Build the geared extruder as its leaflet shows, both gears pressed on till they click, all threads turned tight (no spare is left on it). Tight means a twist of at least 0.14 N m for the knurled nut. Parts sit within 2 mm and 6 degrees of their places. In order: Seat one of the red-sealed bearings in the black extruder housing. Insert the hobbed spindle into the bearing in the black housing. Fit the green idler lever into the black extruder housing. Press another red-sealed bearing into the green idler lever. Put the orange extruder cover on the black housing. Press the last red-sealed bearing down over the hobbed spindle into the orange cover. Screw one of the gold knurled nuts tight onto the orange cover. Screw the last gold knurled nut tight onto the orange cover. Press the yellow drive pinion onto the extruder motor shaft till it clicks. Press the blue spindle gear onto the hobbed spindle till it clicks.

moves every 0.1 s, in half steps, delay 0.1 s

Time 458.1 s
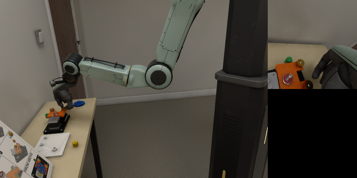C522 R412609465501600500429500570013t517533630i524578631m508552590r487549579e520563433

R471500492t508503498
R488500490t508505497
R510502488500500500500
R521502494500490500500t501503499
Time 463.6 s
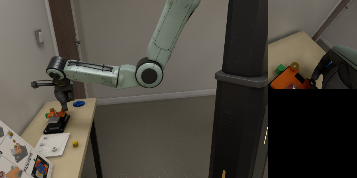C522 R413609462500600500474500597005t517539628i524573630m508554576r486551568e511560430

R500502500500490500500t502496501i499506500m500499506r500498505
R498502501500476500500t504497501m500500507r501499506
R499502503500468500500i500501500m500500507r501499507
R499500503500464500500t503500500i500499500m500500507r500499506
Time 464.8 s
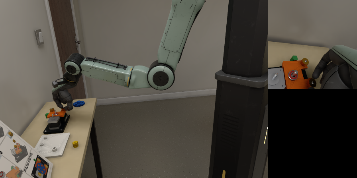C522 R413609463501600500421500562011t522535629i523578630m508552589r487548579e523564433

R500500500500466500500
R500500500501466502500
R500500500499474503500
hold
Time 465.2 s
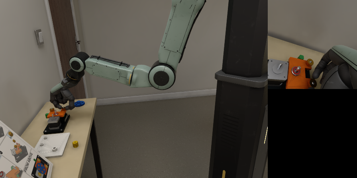C522 R412609463500600500408500539011t522535629i523578630m508552589r487548579e525564434

hold
hold
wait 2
Rt500503500i500496500
Rt500504500
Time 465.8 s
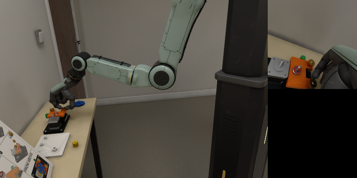C522 R412609463499600500406500534011t522535629i523578630m508552589r487548579e525564435

Rt500504500i500495500
Ri500495500
Rt500497500i500499500
Rt501507496i502491495m500500498r500500499
Rt502517491i503483490m500500496r500500496
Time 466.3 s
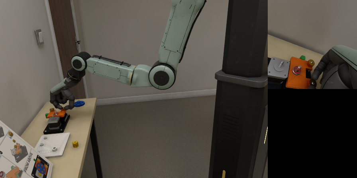C522 R412609463499600500406500534007t522537629i524573631m508552589r487548579e525564435

Rt503522488i505479486
Rt503521489i505479487m500500496r500500496
Rt503523488i505477486m500500496r500500497
R500500500m500500496r500500497
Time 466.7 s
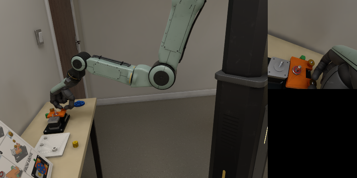C522 R412609463500600500406500534004t522540628i524573630m508552584r487548574e525564435

Rm500500496r500501497
Rm500500496r500501497
R500502500502508499500
R501502502501524497500m500501497r500501497
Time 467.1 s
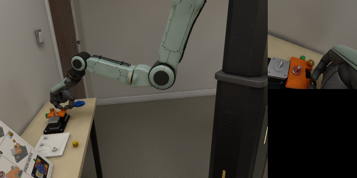C522 R412609463500600500406500534003t522540628i524572631m508552579r487549571e525564435

R503502501499534498500
R503502501500536500500
R503502501500536500500m500501499r500502499
R505502502500536500500
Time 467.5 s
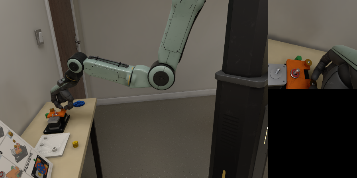C522 R412609463500600500416500554004t519540628i524572631m508553576r487550568e524564433

R505502502502536499500
R504502500502536499500
R504502500500536500500
R504502500500536500500
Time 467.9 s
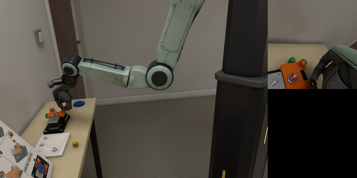C522 R412609463500600500436500577004t517540628i525572631m508554576r487552567e520563431

R504502500499538498500t509522487
R504502500499538498500
R506502500502536499500
R506502500502536499500t511523487i504478486
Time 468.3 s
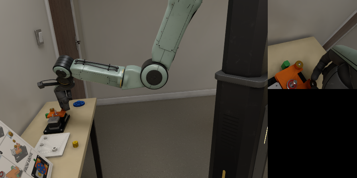C522 R412609462500600500456500590004t516540628i525572631m508554576r487552567e515562431

R506502500499528498500
R506502500499514498500
hold
Rt514523486
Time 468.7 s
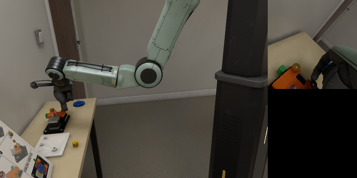C522 R412609462500600500473500596004t515540628i525572631m508554576r487552567e511560430

Rt512522487i503479487
Rt507511495i501489495
R506504500t499500500i499500500
R506506500t499499500i499501500
hold
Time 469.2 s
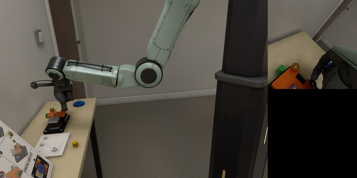C522 R413609462500600500473500596004t516540628i525572631m508554576r487552567e511560430

Rt499498500i500501500
Rt500497500i500501500
Rt501495500i500505499m500500501r500499501
Rt504496500i499505499m500499506r500498506
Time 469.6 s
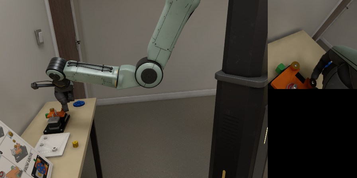C522 R413610462501600500474500596008t515538628i525575631m508554576r487552567e511560430

Rt505498501m500500507r500497508
R498500501t505499501i499501501m500500507r500498508
Ri499499501m500500507r500499506
Rt502500500m500499506
